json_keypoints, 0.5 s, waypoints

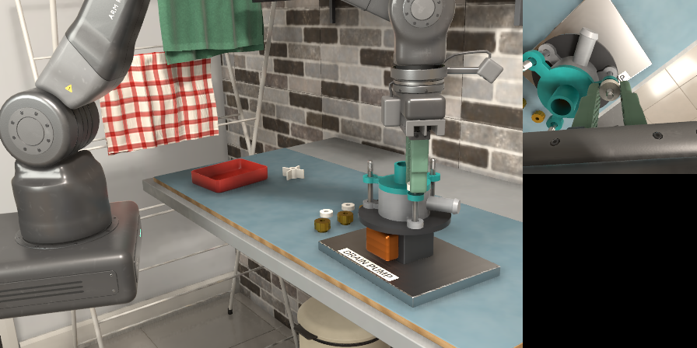R 567 -242 159, 0 0 -100, -23 -97 0, 23. Camera 257 -953 408, 13 95 -29, 99 -16 -6
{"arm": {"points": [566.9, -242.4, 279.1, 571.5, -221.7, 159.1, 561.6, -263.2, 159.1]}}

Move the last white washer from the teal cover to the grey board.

{"arm": {"points": [558.1, -210.0, 315.3, 559.9, -200.3, 195.3, 555.3, -219.8, 195.3]}}
